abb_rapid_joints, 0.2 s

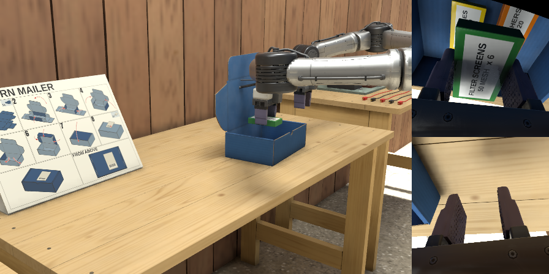R joints 96 42 -103 103 92 -80 63, 523 -198 125, 0 0 -100, -4 -100 0, 40. L joints 86 20 -91 88 86 -87 68, 555 46 114, 1 0 -100, 0 -100 0, 55. Torso joints 251. Camera -43 1379 451, 51 -82 -26, -85 -52 0
T_ROB_R: MoveAbsJ [95.6,42.0,-102.7,103.4,91.8,-80.3,62.8], vmax, fine, tool0;
T_ROB_R: g_MoveTo 40.1;
T_ROB_L: MoveAbsJ [86.3,20.4,-91.5,87.9,86.3,-87.2,67.7], vmax, fine, tool0;
T_ROB_L: g_MoveTo 54.9;
Set_torso [250.8];

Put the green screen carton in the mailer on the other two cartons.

T_ROB_R: MoveAbsJ [95.5,42.0,-102.7,103.4,91.9,-80.2,62.8], vmax, fine, tool0;
T_ROB_L: MoveAbsJ [83.5,18.3,-93.0,85.8,83.8,-84.6,65.9], vmax, fine, tool0;
T_ROB_L: g_MoveTo 52.3;
